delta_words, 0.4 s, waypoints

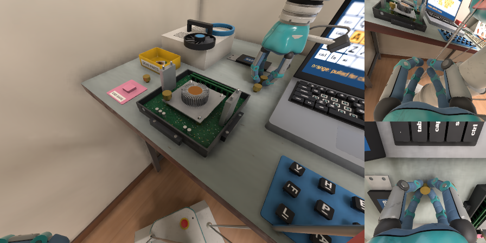R 221 200 322, -1 100 0, -100 -1 -9, 16, tips 0 -15 124, 15 0 124, 0 14 124, -14 0 125. L -126 194 -26, 81 26 52, 41 -89 -19, 13, tips 0 14 123, 13 0 124, 0 -13 124, -13 0 123. Base. Head -21 50. Camera 1066, 0 77 64, 100 0 0

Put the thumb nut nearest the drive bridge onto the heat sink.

R up 2 ccw 1 close 16t500512493i482500489m500483490r518500489 L right 0 close 1t500500500i500500500m500500500r500500500 B500500500
